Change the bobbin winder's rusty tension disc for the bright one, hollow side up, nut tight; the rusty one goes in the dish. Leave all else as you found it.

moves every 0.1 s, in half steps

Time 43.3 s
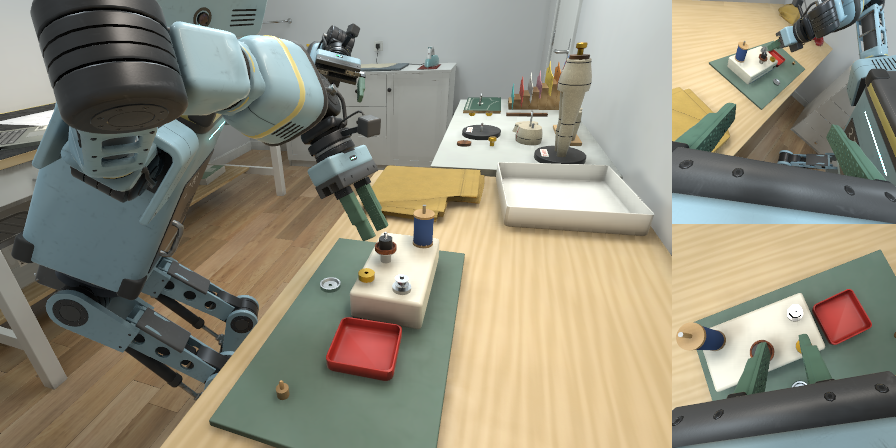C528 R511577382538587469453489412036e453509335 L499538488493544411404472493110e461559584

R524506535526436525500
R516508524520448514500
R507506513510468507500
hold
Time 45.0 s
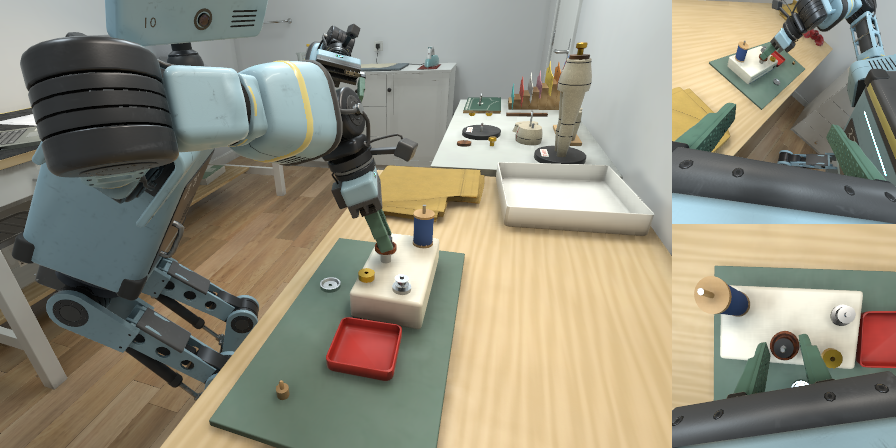C528 R515585388532595497491500400036e452517330 L499538488493544411404471493110e461559584

hold
hold
hold
hold
hold
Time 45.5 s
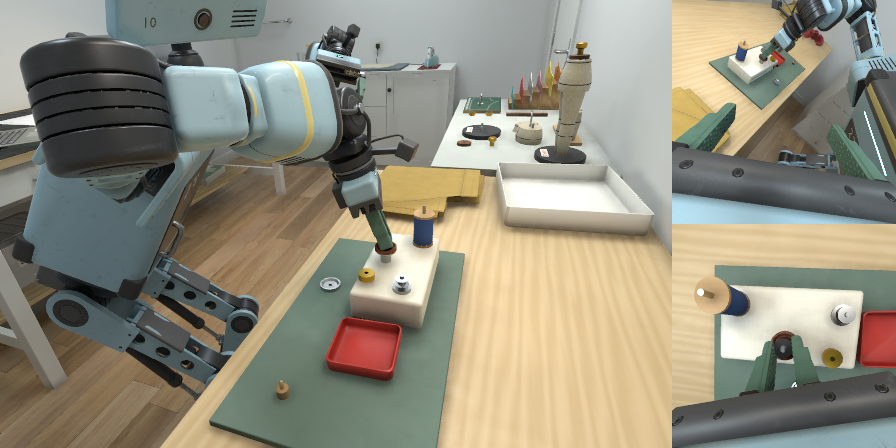C528 R515585388532595497491500400020e451517330 L499538488493544411404471493110e461559584

R500488500
R500474500
R500462500
R503458500
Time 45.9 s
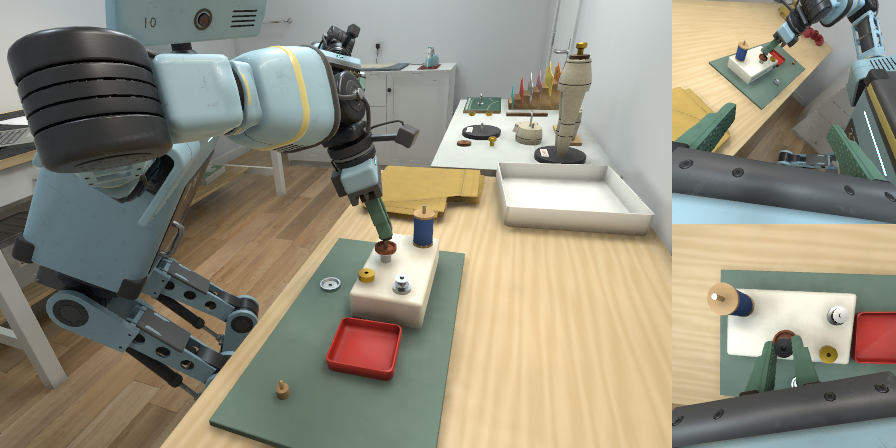C528 R515579388532595497491500400020e450515330 L499538488493544411404471493110e461559584

R520474494
R538496490e516504507
R545522488
R545542488
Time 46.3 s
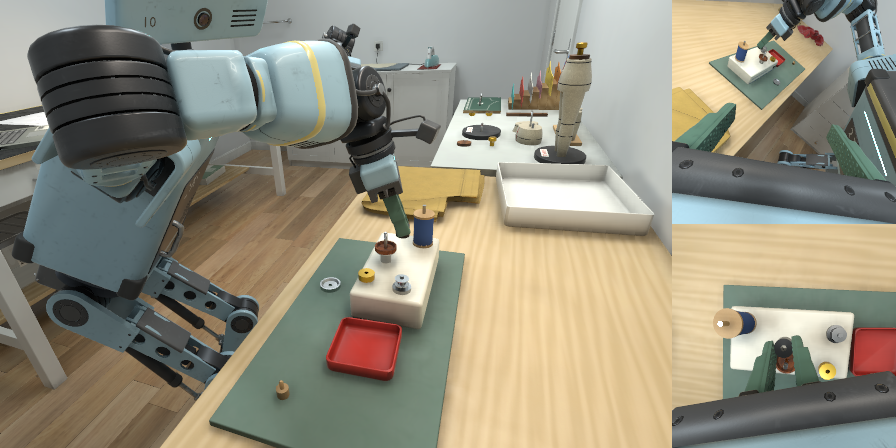C528 R523580386532595497491500400020e453515332 L499538488493544411404471493110e461559584

R532550493
R517546497
R507540499
R501532499
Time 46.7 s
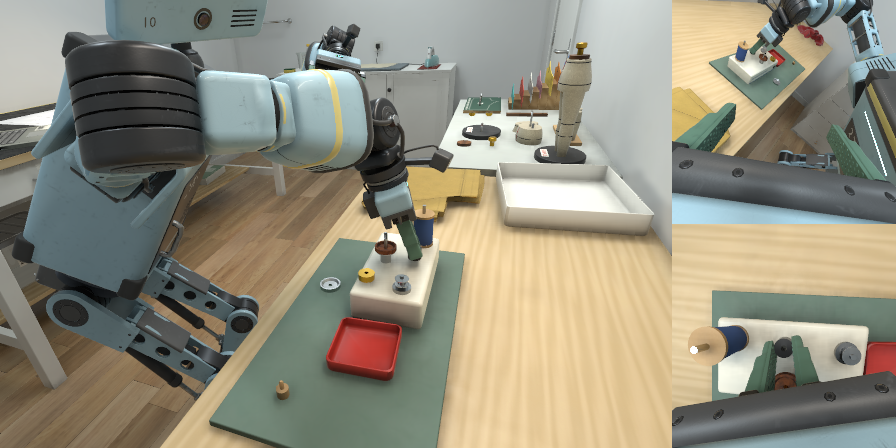C528 R527590385532595497491500400020e457518333 L499538488493544411404471493110e461559584

R500520500
R500510500
hold
hold
R500502500500500500512
